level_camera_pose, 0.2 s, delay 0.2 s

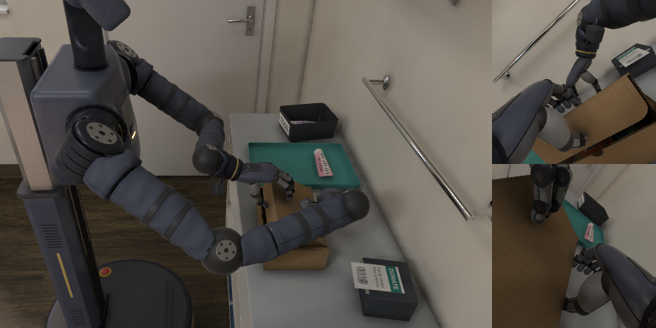R 261 757 800, 0 98 17, -1 -17 98, 56, tips 15 12 124, 21 82 125, 4 82 125, -12 83 122, -28 84 109. L 127 696 797, 50 87 2, -87 50 -4, 51, tips 14 -13 124, 21 -79 125, 4 -80 125, -12 -78 122, -28 -80 109. Base. Camera 1611, 4 59 81, 100 -6 0
R565689450500598517499483598056t500500500i500500500m500500500r500500500l500500500 L532674449550587502413550496051t500500500i500500500m500500500r500500500l500500500 B500500500

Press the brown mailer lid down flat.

R565689450500598517499483598055t501501500i501499500l500501500 L531680449543590502410543496075t502513500i500489500m500488500r500488500l500488499
